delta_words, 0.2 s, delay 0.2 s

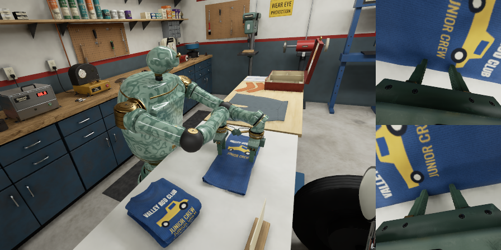R 137 607 868, 4 100 -2, -47 0 -88, 50. L 281 607 790, -5 100 2, 48 1 88, 50. Base. Camera 631, -4 45 89, 100 8 0

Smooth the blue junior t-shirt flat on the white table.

R right 1 down 6 near 1 tipaway 0 L left 1 down 7
